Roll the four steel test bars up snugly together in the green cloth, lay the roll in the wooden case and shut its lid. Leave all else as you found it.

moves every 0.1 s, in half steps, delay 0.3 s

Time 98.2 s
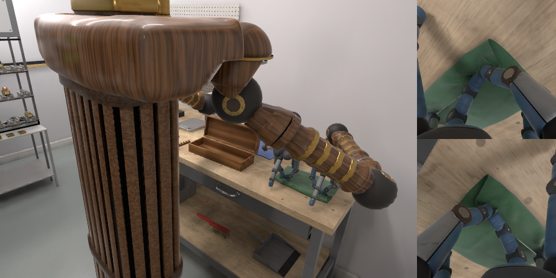C524 R635674508500600500427500568000t500500676i626500673m500518676r384500677e614603406 L599674542500600500427500568000t500500676i616500677m500482676r384500677e502599581

R500494500t500477503m500511504r486500490 L497494503t500523504i516500488m500489504r486500490
R498492501t500489501i513500489m500508503r491500493 L498492501500502500500t500512502i510500492m500491504r492500494
R499484503t500497500 L499484503500504500500t500504500r494500496
R501478504 L501476504500508500500m500499500
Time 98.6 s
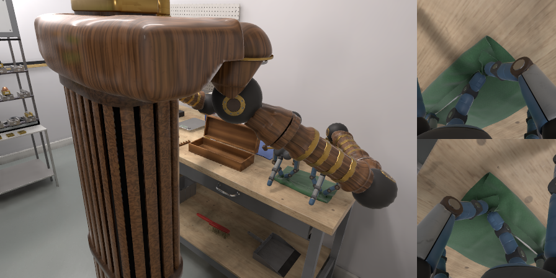C524 R636674509500600500427500568012t500485678i633500668m500517676r363500665e614603406 L599674542500600500427500568011t500514677i636500666m500483676r363500665e502599581

R503472508t500501500i504500497 L505468509500512500500t500499500m500501500r499500499
R509466514 L510462516500514500500
R525470529i502500498 L524464532500516500500r498500498
R541480545 L539470550500518500500e529460498
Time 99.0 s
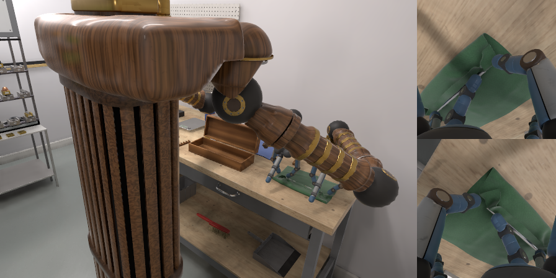C524 R636671509500600500427500568030t500475679i643500660m500525679r355500658e615602407 L600671543500600500429500570031t500525679i646500657m500474679r354500658e502597582

R557490560e519468576 L551484567500516500500e536460489
R565498570e514466588 L559496577500512500500e541468477
R565506570e507472593 L558510573e544476468
R557510560e501478587 L551520565e544482463
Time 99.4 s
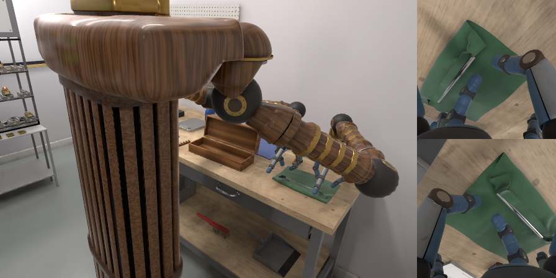C524 R642666515500600500427500568030t500475679i646500657m500525679r355500658e618597414 L605664550500600501438499579030t500525679i646500657m500475679r357500660e506590583

R541508545 L536520549
R525504527 L520512531
R510500511 L507506513
R501498502
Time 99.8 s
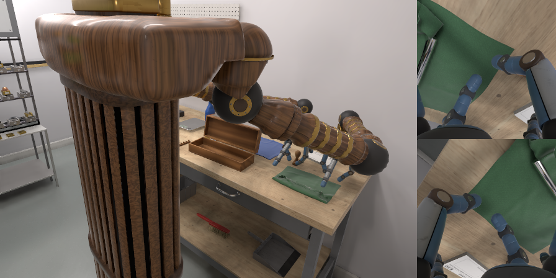C524 R657667530498600499427499568030t500475679i646500658m500525679r355500658e620591433 L618666566499600500443500582030t500525679i646500657m500475679r356500660e515584577

hold
hold
R496518501 L494518500
R495536504 L492536501
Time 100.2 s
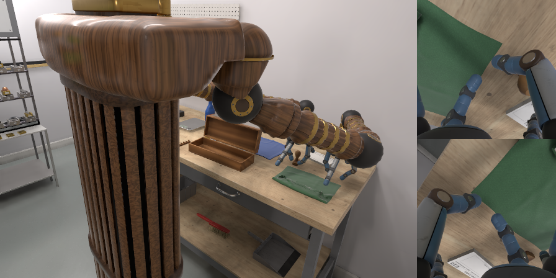C524 R661668534499600500427500568030t500475679i646500658m500525679r355500658e620589438 L622668570499600500443499582030t500525679i646500657m500475679r356500660e518584574

R493538505 L492538501
R494528502 L494528502
R496520499 L496522499
R496514499 L496514499
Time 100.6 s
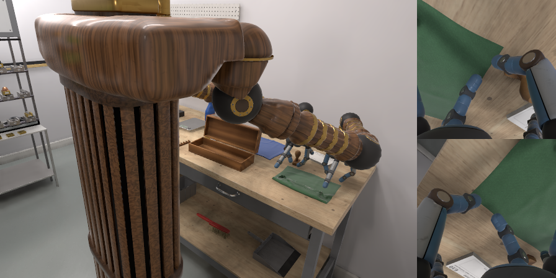C524 R660672535500600500427500568030t500475679i646500658m500525679r355500658e619592438 L621672570499600500443499582030t500525679i646500657m500475679r356500660e517586573

R496508499 L496508499
R496508499 L496506499
Lm500499500
L496506501
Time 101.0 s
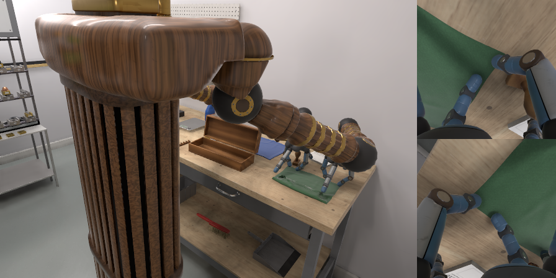C524 R660677535500600500427500568030t500475678i646500658m500525678r355500658e617594439 L621677570500600500443499582029t500525679i646500657m500476679r356500660e517588572

Rm500501501
Rt500499501
Rt500501501m500499501 Lt500498501m500501501
Rt500504501m500496501 Lt500496501m500504501
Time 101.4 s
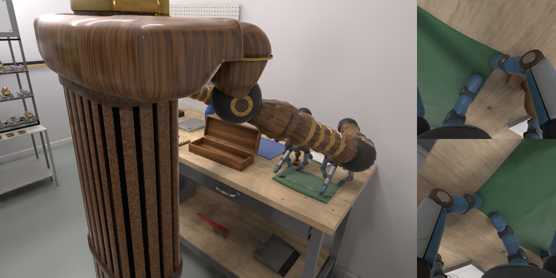C524 R660678535500600500427500568029t500476678i646500658m500524678r355500658e617594440 L621677570500600501443499582029t500524678i646500657m500476678r356500660e518588571

Lt500496500
Rt500504500m500499500 Lt500495500m500505500
Rt500505500m500501500 Lt500495500m500500499
L494506502500500500500t500495500m500499500
Rt500504501 Lt500496500
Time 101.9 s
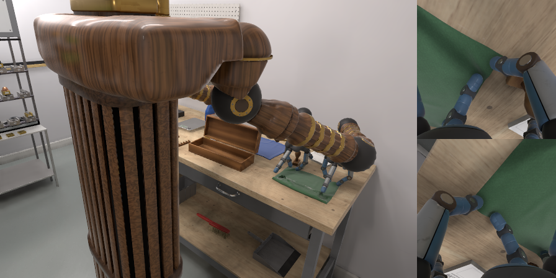C524 R660677535500600500427500568023t500480679i646500658m500522679r355500658e617594440 L621677570500600501443500582023t500520679i646500657m500478679r356500660e518588571

Rt500503501 Lt500496500
Rt500504501 Lt500496500r498500498
Rt500504501 Lt500496500
Rt500504500 Lt500497501
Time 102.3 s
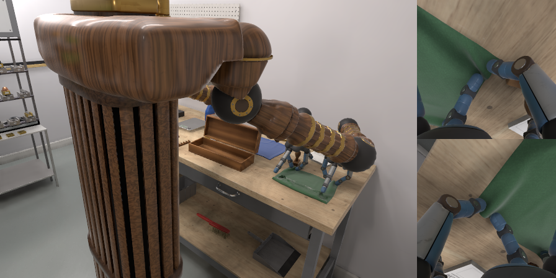C524 R660678535500600500427500568017t500486678i646500658m500522678r355500658e617594440 L621677570500600500443500582016t500513678i646500657m500478679r356500660e518588571

Rt500504500 Lt500497501
Rt500504501 Lt500496501
Rt500504502m500501501 Lt500495501
Rt500506499m500493497 Lt500493499m500508497
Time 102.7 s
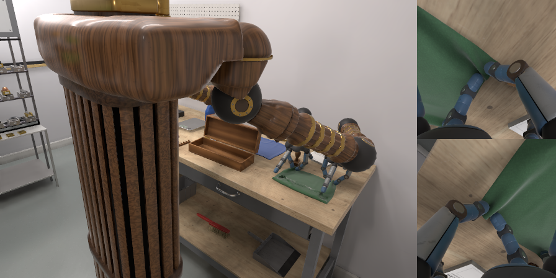C524 R660677535500600500427500568010t500493678i646500658m500523678r355500658e617594440 L621677570500600500443500582010t500508678i646500657m500478679r357500661e518588571

Rt500513489i494500505m500476487r505500504 Lt500486490i496500503m500524487r500500499
Rt500522481i493500506m500463475r508500506 Lt500478481i493500506m500537475r504500503
Rt500524479i492500506m500461472r508500506 Lt500475478i492500506m500540470r507500505
Rt500524480i492500506r508500506 Li492500506m500539472r506500504
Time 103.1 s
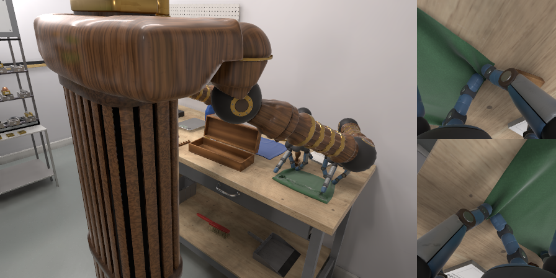C524 R660677535500600500427500568003t500500679i646500658m500522678r355500658e617594440 L621677570500600500443500582002t500500679i646500657m500479679r357500661e518588571

Ri492500506m500463474r508500505 Lt500475480i492500506m500538472r503500502
Ri492500505r508500505 Li492500505r501500500
Ri492500505r508500505 Li492500505
Ri492500505r507500504 Li492500505
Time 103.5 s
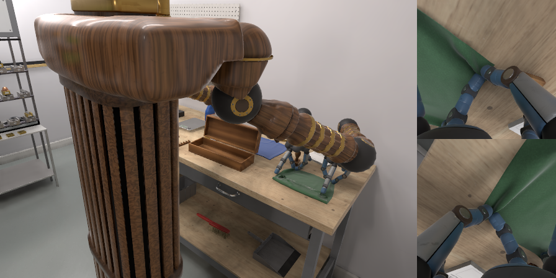C524 R660678535500600500427500568000t500500676i637500665m500519676r363500665e617594440 L621678570500600500443500582000t500500677i637500665m500482677r369500670e518589571

Ri492500505r507500504 Li492500505r496500497
Ri492501505r507500504 Li491500505
Ri492501504r506500503 Li493500504
Rr506500503 Li495500502
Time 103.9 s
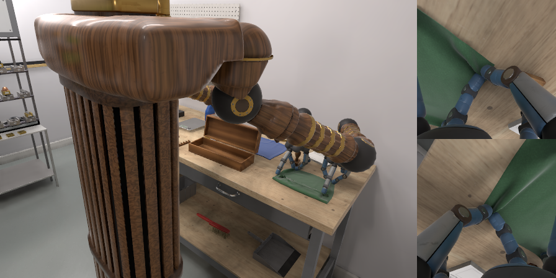C524 R660678535500600500427499568000t500500676i628499670m500518676r373500671e617594440 L621678570500600500443500582000t500501677i628500671m500482677r376500674e518588571

Ri496500502r505500503 Li496500501
Ri496500501
Ri497500501 Li498500501
hold
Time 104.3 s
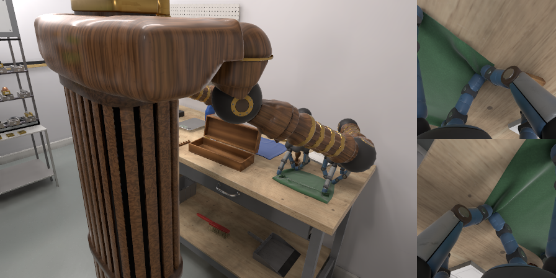C524 R660678535500600500427500568000t500500676i619500676m500518676r381500675e617594440 L621678570500600500443500582000t500501677i619500676m500482677r377500675e518589571

hold
hold
hold
hold
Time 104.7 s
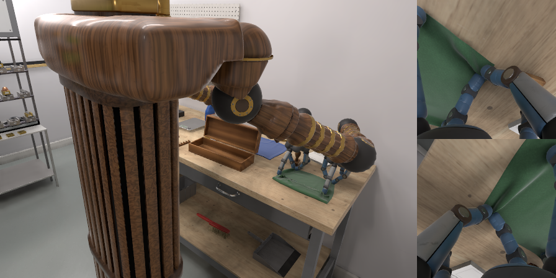C524 R660678535500600500427500568000t500500676i615500677m500518676r384500677e617594440 L621678570500600500443500582000t500501677i616500677m500482677r377500675e518588571

hold
hold
hold
hold
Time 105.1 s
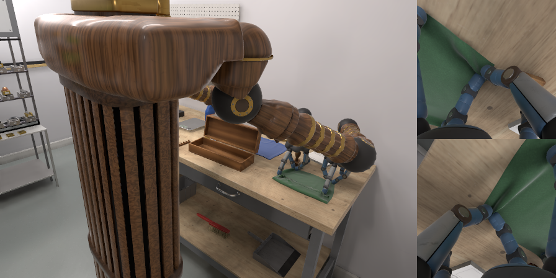C524 R660678535500600500427500568000t500500676i615500677m500518676r384500677e617594440 L621678570500600500443500582000t500501677i615500677m500482677r377500675e518588571

hold
hold
hold
hold
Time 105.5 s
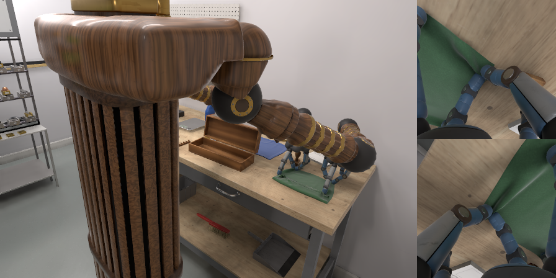C524 R660678535500600500427500568000t500500676i615500677m500518676r384500677e617594440 L621678570500600500443500582000t500501677i615500677m500482677r377500675e518588571

hold
hold
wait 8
R495482493 L492482496
R490462489e509482490 L490462489
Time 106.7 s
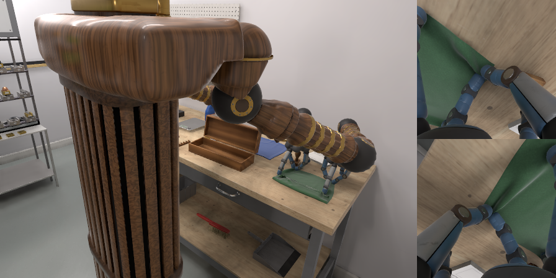C524 R660678535500600500427500568000t500500676i615500677m500518676r384500677e617594440 L621678570500600500443500582000t500501677i615500677m500482677r377500675e518588571

R481442483 L485444482
R472432476 L478436474e493478522
R465432468 L469434466e488480526
R461434461 L463436460e485486524
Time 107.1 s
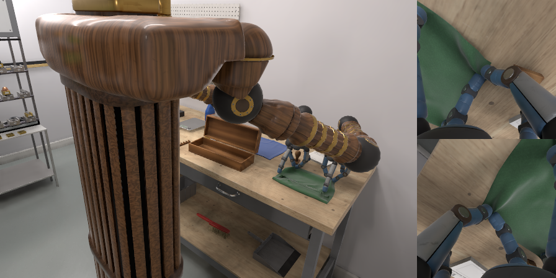C524 R659673534500600500427500568000t500499676i615500677m500518676r384500677e618593437 L621673568500600500443500582000t500501677i615500677m500483677r377500675e516588573

R457438458 L459440457e484490521
R454442455 L457444456e485492518
R450452450 L451452452e484498516
R446464445 L447464447e484504514
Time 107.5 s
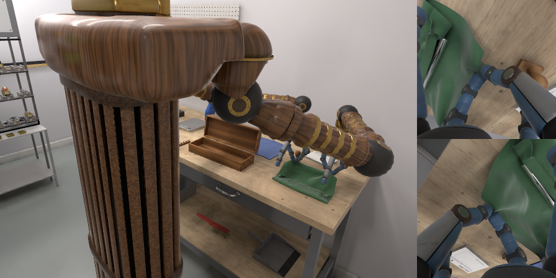C524 R651659526501600501427500568000t500499676i615500677m500518676r384500677e621590427 L614659561501600501443500582000t500501677i615500677m500483677r377500675e511584581

R443478442 L444480444499496503500e484512508
R441494442 L443494442499490503500e486520503
R441512442 L446510443499484503500e483528500
R444526444 L446526445499478503500e483538493
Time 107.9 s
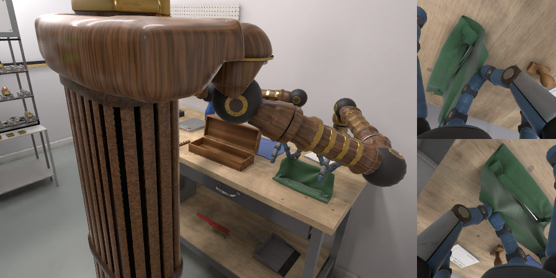C524 R641650515501600501427500568000t500499676i615500677m500518676r384500677e621590414 L604650550501600501442500582000t500501677i615500677m500483677r377500675e506584586

R450534448 L450536448498480501500e484542491
R454538453 L454538453498484501500e484540491
R461540461 L461540461499490503500
R465542468 L467542467499494503500
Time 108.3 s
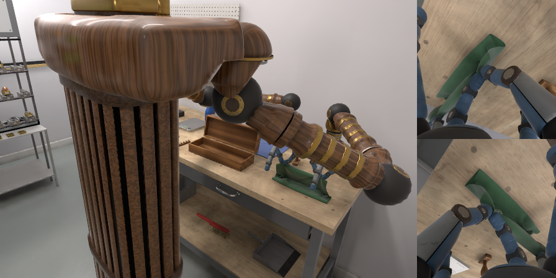C524 R629653502501600501427500568000t500499676i615500677m500518676r384500677e617596401 L592653537501600501432500573000t500501677i615500677m500483677r377500675e501590587

R468544471 L470542470
R470542470 L471542472
R473540471 L471540472
R472536476 L472536476
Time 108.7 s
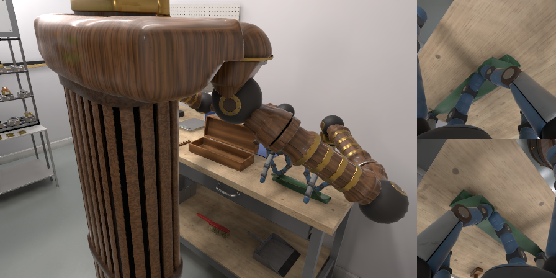C524 R621663494500600500427500568000t500499676i615500677m500518676r384500677e611603391 L584663529500600500427500568000t500501677i615500677m500483677r377500675e497598585

R479526482 L479528482
R485518488 L486518490
R494508494 L492508494
hold
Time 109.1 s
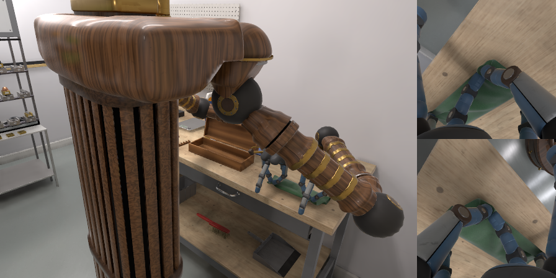C524 R616672488500600500427500568000t500499676i615500677m500518676r384500677e606608385 L579671523500600500427499568000t500501677i615500677m500483677r377500675e494605583

hold
hold
hold
hold
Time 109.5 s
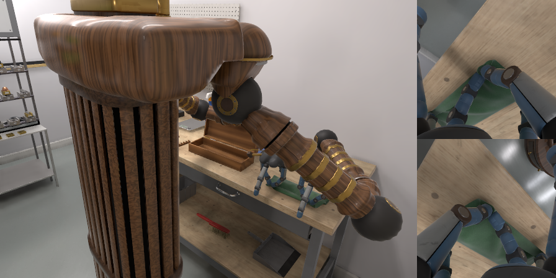C524 R615674487500600500427500568000t500499676i615500677m500518676r384500677e604609383 L578673522500600500427499568000t500501677i615500677m500483677r377500675e493607582

hold
hold
hold
hold
hold
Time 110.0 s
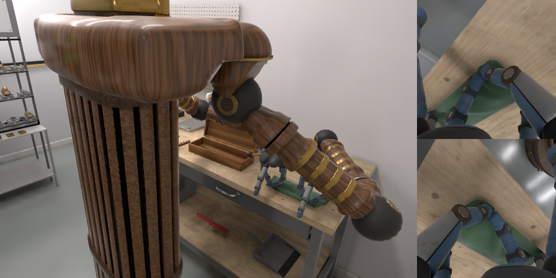C524 R615673487500600500427500568000t500499676i615500677m500518676r384500677e605609383 L578673522500600500427499568000t500501677i615500677m500483677r377500675e493607582

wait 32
R496498499t500525481 Lr494500497
R496496499t500513488i506500497m500475482r495500497 L496496499t500490491i506500497m500523484
R495494498t500483500i516500491m500503496r483500491 L495496498t500524503i517500491m500485500r489500493e503492503
Rt500456503i523500487m500529502r476500485 L495496498t500558505i523500486m500455504r484500488
R497494497t500453504i519500488m500537505r480500487 L496494499t500567504i523500484m500444505r488500491
R495490498t500469501i514500489r485500489 L497490499t500542499m500455502r491500492
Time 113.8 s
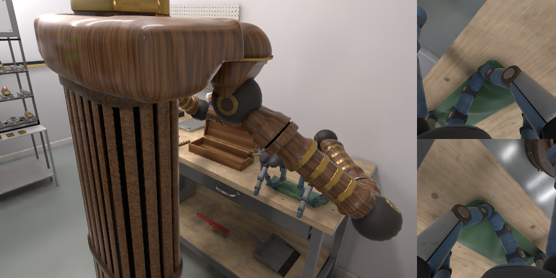C524 R615673487500600500427500568000t500498676i618500675m500517675r381500676e605609383 L578673522500600500427500568000t500502676i618500676m500483676r373500672e493606582

R495480498t500487500i509500493m500514502 L496484499t500522497i509500493r493500494
R497472497m500504500 L495476498
R507464491 L494468496m500497499
R526458482 L494466496
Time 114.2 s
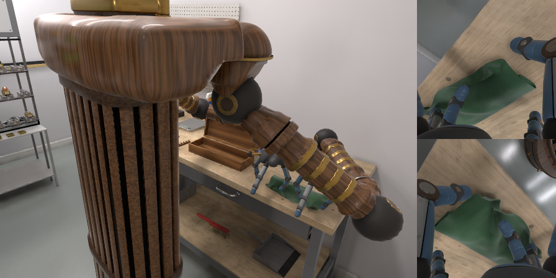C524 R614672486500600500427500568076t500452679i640500663m500548678r358500661e605609383 L578672521500600500427500568112t500566681i642500661m500434680r360500662e494605583

R556460467e515462478 L495472498
R585466457 L497480499
R601472449 L508490497
R610476444 L520496497
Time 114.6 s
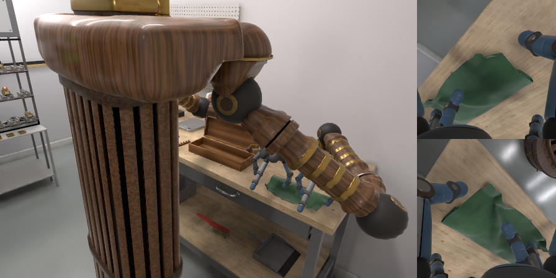C524 R617665484500600500427500568084t500448679i646500657m500552679r354500658e606605381 L577666521500600500427500568130t500575679i646500657m500425679r354500658e494604583

R608480445 L537502496
R597484451 L549504493
R573488461 L555506493
R546492475 L559506492
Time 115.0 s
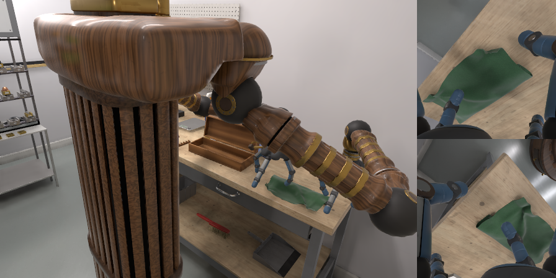C524 R639659473500600500427500568084t500448679i646500658m500552679r354500658e608597374 L579663520499600500427499568130t500575679i646500657m500425679r354500658e497602583

R519494489e507486502 L559506492e546480469
L557506493e544480468
L555506493e541484466
L549506493e537484468
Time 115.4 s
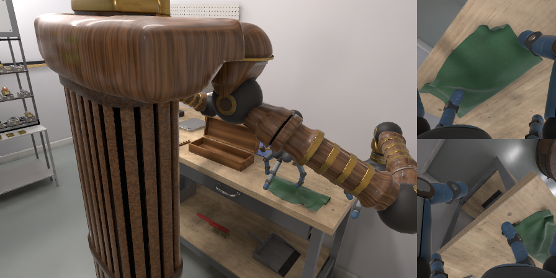C524 R656657465499600500427499568084t500448679i646500658m500552679r354500658e609592372 L592665519499600500427499568130t500575679i646500657m500425679r354500658e506600576

L536504494e527490474
L522502496
L508500499
hold
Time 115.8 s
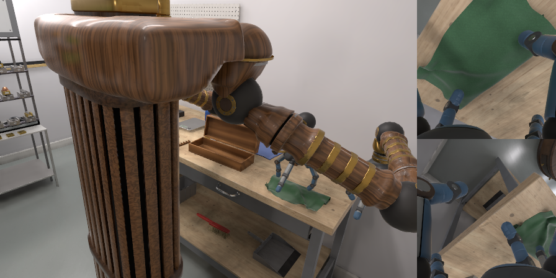C524 R657656465500600500427500568084t500448679i646500658m500552679r354500658e610591371 L605667517498600500427499568130t500575679i646500657m500425679r354500658e515595570

hold
hold
L498516501499502498500
L498534501
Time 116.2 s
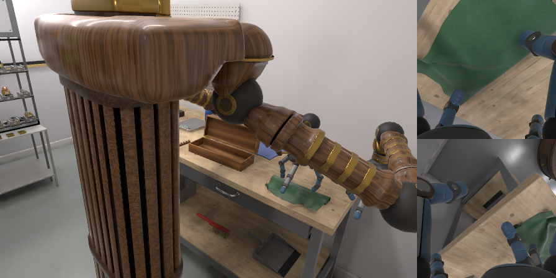C524 R657656465500600500427500568084t500448679i646500658m500552679r354500658e610591371 L608667516499600500427499568130t500575679i646500657m500425679r354500658e517595567

L496534501500502500500
L499522503
L508510512
L519504523
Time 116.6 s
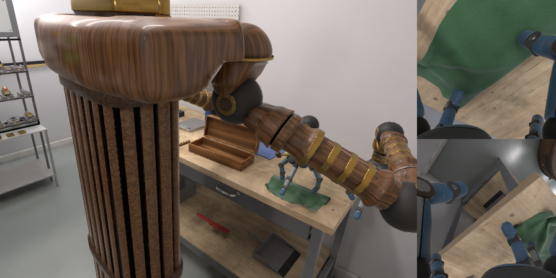C524 R657656465500600500427500568084t500448679i646500658m500552679r354500658e610591371 L608671517500600500427500569130t500575679i646500657m500425679r354500658e516597567

R498498501 L527504535
L533504539m498500501
L533504539e521480486
L533504539
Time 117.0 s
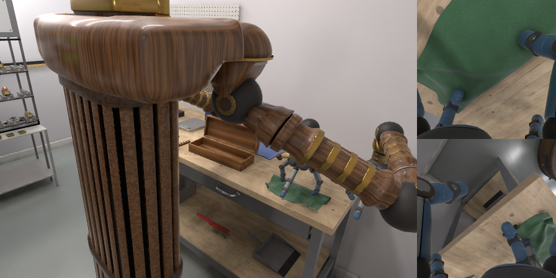C524 R657656464500600500427500568084t500448679i646500658m500552679r354500658e610591371 L611674519499600500428500569130t500575679i646500657m501425678r354500658e517597565

L533504539t500499500m498500501
L529500534
L516486522m498500501
L503464508
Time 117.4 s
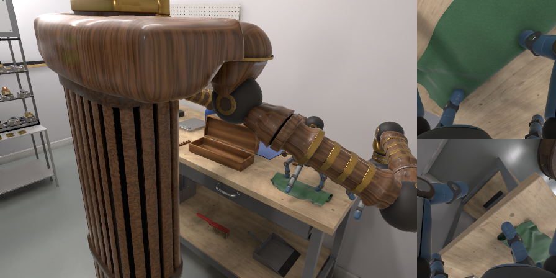C524 R657656465500600500427500568084t500448679i646500658m500552679r354500658e610591371 L618674528499600500428500569130t500575679i646500657m501425679r354500658e521593564

L489448493m500500499
L482448485m501500499
L485468488
Le506488498
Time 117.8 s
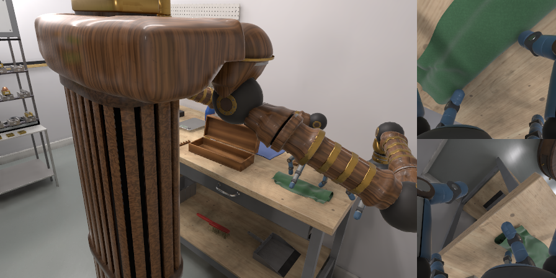C524 R657657465500600500427500568084t500448679i646500658m500552679r354500658e610591371 L623671532499600500428500569130t500575679i646500657m499425680r354500658e523590563

hold
hold
L498498501500500500500
hold
